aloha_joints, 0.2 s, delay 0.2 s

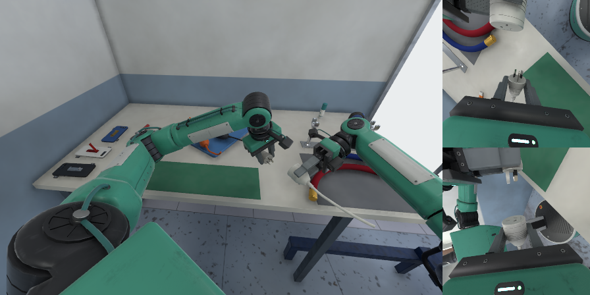R joints 79 1 -75 54 135 -106 171, 547 115 148, -81 36 -46, 46 -9 -88, 44. L joints 62 49 -48 118 67 -100 121, 576 238 135, 34 -10 -94, -85 40 -35, 34. Torso joints 537. Camera 123 57 539, 60 51 -62, 64 -77 0
[1.077, 0.852, -0.845, 2.058, 1.176, -1.737, 2.120, 0.31, 1.375, 0.010, -1.314, 0.935, 2.356, -1.848, 2.988, 0.40, 0.537]

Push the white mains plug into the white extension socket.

[1.136, 0.741, -0.914, 2.117, 1.019, -1.772, 2.291, 0.22, 1.369, 0.012, -1.316, 0.931, 2.359, -1.856, 2.990, 0.31, 0.536]
